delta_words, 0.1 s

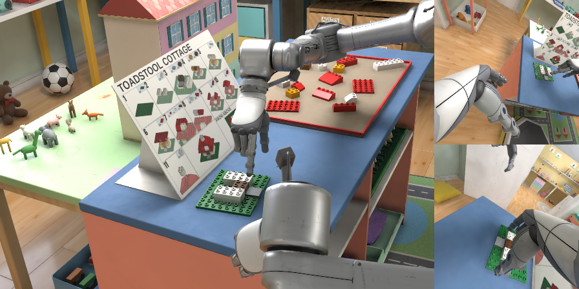R 51 636 1098, 10 99 -6, -43 -1 -90, 63, tips 10 -2 134, 16 106 136, 7 47 80, -11 43 71. L 68 541 682, 49 57 66, 84 -50 -19, 104, tips 9 10 133, 25 -112 135, 6 -113 135, -11 -113 131. Base. Camera 716, -3 48 88, 100 7 0

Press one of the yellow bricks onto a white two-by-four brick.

R right 23 up 9 away 58 cw 6 close 13t502510500i500490500m499500500r500500500 L right 0 B500500500
